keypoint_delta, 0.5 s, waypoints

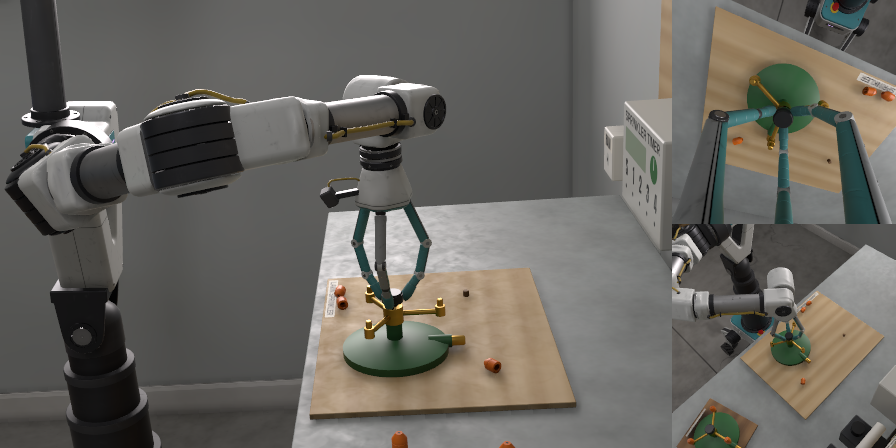R 32 616 1343, 1 100 0, 21 0 98, 26, tips 0 -20 200, 15 9 199, -18 9 200. Base. Camera 718, -3 35 94, 100 8 0

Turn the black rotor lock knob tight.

R502500501494500517504500483t500511497i488496496m512491496 B500500500
